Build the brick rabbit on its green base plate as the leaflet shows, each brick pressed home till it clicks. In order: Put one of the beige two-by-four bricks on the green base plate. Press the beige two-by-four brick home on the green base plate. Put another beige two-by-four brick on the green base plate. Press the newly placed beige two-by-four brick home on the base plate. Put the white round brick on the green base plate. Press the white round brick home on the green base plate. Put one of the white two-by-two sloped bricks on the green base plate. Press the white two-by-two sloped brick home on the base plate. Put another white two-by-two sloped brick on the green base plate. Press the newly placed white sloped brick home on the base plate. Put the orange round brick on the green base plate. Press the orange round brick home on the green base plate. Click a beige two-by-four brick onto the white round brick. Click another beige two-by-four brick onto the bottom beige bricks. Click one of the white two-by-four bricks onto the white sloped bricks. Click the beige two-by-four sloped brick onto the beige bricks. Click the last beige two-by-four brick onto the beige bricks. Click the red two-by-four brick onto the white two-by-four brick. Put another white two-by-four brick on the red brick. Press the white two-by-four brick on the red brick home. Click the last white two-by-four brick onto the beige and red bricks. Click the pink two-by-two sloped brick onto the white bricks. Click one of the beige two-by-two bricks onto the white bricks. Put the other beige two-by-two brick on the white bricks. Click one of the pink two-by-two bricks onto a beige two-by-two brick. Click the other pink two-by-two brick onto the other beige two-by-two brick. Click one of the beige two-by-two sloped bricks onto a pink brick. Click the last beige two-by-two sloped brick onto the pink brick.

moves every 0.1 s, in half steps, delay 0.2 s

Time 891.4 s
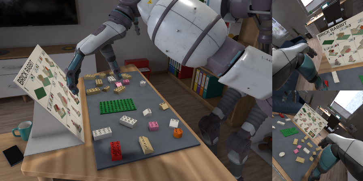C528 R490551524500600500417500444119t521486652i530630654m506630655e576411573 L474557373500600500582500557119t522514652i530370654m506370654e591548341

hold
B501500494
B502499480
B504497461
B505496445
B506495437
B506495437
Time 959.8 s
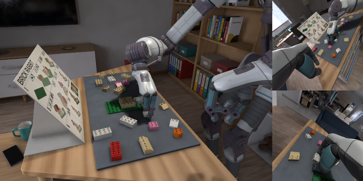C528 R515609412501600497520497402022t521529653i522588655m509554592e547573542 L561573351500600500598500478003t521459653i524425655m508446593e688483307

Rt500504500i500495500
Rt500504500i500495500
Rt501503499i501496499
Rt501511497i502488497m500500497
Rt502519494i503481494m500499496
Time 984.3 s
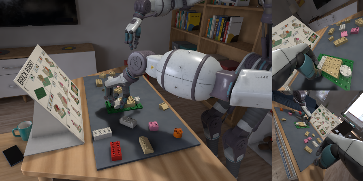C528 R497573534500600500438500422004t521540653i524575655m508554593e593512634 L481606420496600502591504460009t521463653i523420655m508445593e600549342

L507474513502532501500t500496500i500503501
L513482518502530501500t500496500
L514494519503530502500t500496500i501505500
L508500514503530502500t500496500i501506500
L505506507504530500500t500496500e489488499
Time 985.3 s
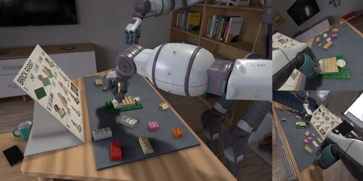C528 R497573534500600500438500422004t521540653i524575655m508554593e593512634 L482601423496600506564507423000t522454652i525432654m508445593e594541340

L497520505490500492500t499501501i499497501m500500501
L498522503492500493500i500498500m500500501
L498520499t500495499i500503499m500500499
L499518497500500500500t501490497i501507498m500500496
L505518496508500507500t501491497i501506499
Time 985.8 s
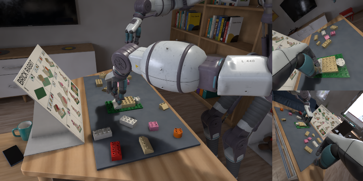C528 R497572534500600500438500422004t521540653i524575655m508554593e593512634 L482603424503600499564497423000t522454653i525434653m508446592e588539343

L507518495516500513500i501504499m500500496
L511520492523500520500t500494498i500502499m500500496
L511520492527498522500t500496499i500501500m500500496
L503520495t500499500i500501500m500500496
L496518500i500501499
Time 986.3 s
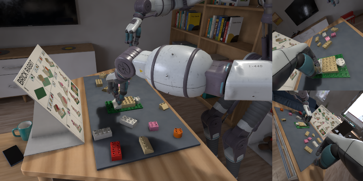C528 R497572534500600500438500422004t521540653i524575655m508554593e593512634 L482603423495600507563509423000t521453652i525434654m508446586e595542340

L494508503497500496500t501502501i500500499m500500501
L495496504494500494500t500503501i500497501m500500506
L496480507492500493500t500507501i499492501m500500505e478476499
L497468505492500493500t500507501
L499470502494500494500i499495500m500500506
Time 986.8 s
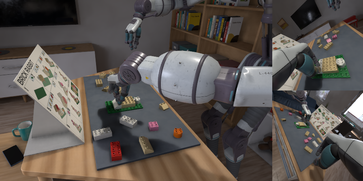C528 R497573534500600500438500422004t521540653i524575655m508554593e593512635 L482603423492599512563514424000t521454653i525431655m508446586e597543339

Lt500502500m500500503
Lm500500503
Lm500500502
hold
L506498494500498500500t500503500i500496500m500500501
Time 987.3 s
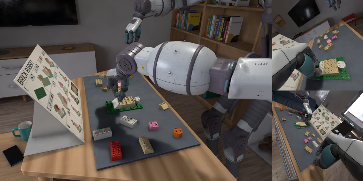C528 R497572534500600500438500422004t521540653i524575655m508554593e593512635 L482598424495600508564510424004t521460653i524425655m508446591e595540339

L518494487498494499500t500507500i499493500
L534488476498488499500t500510500i499490500
L546484466498482499500t500511500i498489500
L559480455498476499500t500508500i499492500
L572476449498470499500
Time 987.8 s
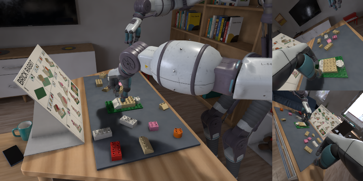C528 R497573534500600500438500422004t521540653i524575655m508554593e593512634 L487597420495600507568509427016t521467653i523416655m508446593e601539334

L580476442498468499500
L587480438499466497500
L588490437499466497500
L589498435499464497500e603480459
L589506435499464497500e603478463
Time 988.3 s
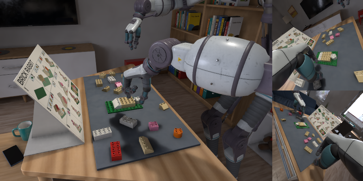C528 R497572534500600500438500422004t521540653i524575655m508554593e593512634 L503591408494600505584508446025t521473653i522410655m509446593e620537323

L589512435499464497500e602476469
L585520437499466497500
L581526440497468496500
L575532448497472496500
L561532456499476497500
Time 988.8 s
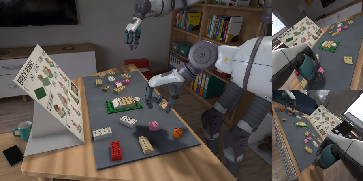C528 R497572534500600500438500422004t521540653i524575655m508554593e593513634 L528594390494600503597506477025t521473653i522410655m509446593e651530314

L546530466499480497500
L534526476499486497500
L522520485497492498500
hold
L501504498
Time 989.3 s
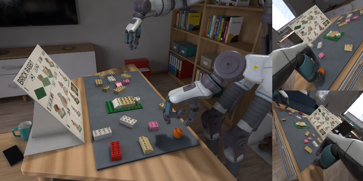C528 R497572534500600500438500422004t521540653i524575655m508554593e593512634 L540600381496600501600504494025t521473653i522410655m509446593e662527313

hold
hold
L497512501
L497526501
L499534502501502498500
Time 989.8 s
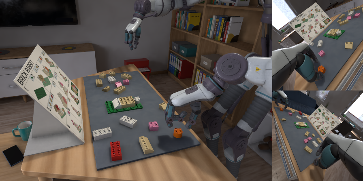C528 R497573534500600500438500422004t521540653i524575655m508554593e593512634 L541601380496600500600504495025t521473653i522410655m509446593e662528313

L499532502
L500526500
L500518500
hold
hold
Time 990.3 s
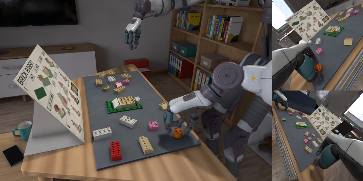C528 R497573534500600500438500422004t521540653i524575655m508554593e593512634 L541608380497600500600503495025t521473653i522410655m509446593e662531314

hold
Lt500495500i500504500
Lt500494500i500506500
hold
Lt500496500i501506500
Lt500496500i501506500
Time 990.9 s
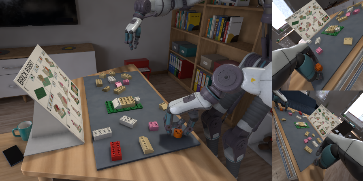C528 R497573534500600500438500422004t521540653i524575655m508554593e593512634 L541609380497600500600503495020t521470653i522413655m509446593e662531314

Lt500496500i501506500
Lt500497499i500504499m500500499
Lt501490497i501511497m500500497
Lt502483495i503517494m500501496
Lt502481495i503517495m500500496
Lt502481495i503518495m500500496
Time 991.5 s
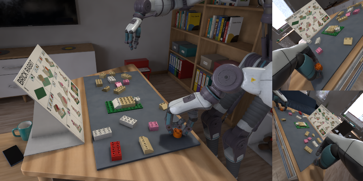C528 R497573534500600500438500422004t521540653i524575655m508554593e593512634 L541609380497600500600503495013t522466653i523419655m509446591e662531314

Lm500500496
Lm500500496
Lm500500496
hold
L500498500m500500496
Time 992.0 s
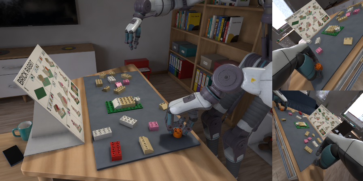C528 R497573534500600500438500422004t521540653i524575655m508554593e593512634 L541609380497600500600503495013t522466653i524420655m509446585e662531314

L499486502
L493472505500502500500e493486492
L475464516500512500500m500499498
L455464528500522500500
L434468541502534501500
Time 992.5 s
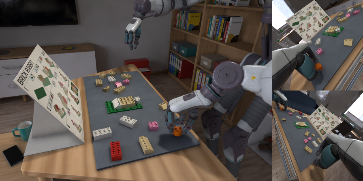C528 R497572534500600500438500422004t521540653i524575655m508554593e593512634 L540607380497600500600503494013t522466653i524420655m509446580e661530314

L421472552502540501500
L412480556500544500500
L408490559500546500500
L406494558500548500500
L405496559502546501500e382504531
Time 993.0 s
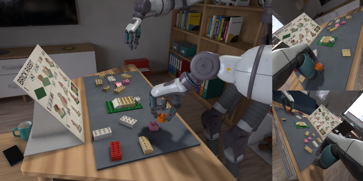C528 R497573534500600500438500422004t521540653i524575655m508554593e593512635 L522599392497600501592503462013t522466653i524420655m509445579e638533317

L405494559502546501500
L405496559502546501500
L407496560500548500500
L408496559500548500500
L409494557500546500500
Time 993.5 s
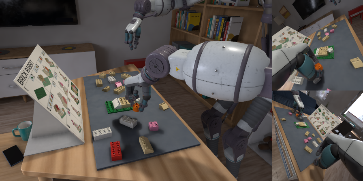C528 R497573534500600500438500422004t521540653i524575655m508554593e593512634 L501598406498600502572503431013t522466653i524420655m509445579e614534324

L414498555500542500500
L425502548500538500500
L439506539499532502500
L454512529499522502500
L468514521499514502500
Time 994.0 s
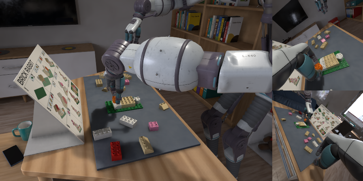C528 R497573534500600500438500422004t521540653i524575655m508554593e593512635 L479598420499600503541503409013t522466653i524420655m509445579e586536343

L483510509500508500500
hold
hold
hold
L503514499499502502500
